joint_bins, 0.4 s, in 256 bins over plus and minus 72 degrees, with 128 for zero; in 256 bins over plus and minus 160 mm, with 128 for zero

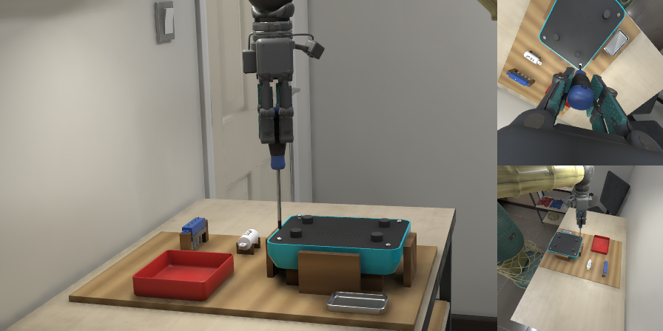R joints 138 12 59 92 -43 -76 43, 683 102 1127, 0 0 -100, -30 95 0, 31. Torso joints 526. Base. Camera 395 1362 1339, 25 -95 -20, -97 -25 -4

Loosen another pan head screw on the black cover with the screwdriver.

141 119 109 128 148 138 205 0 128 128 128 128
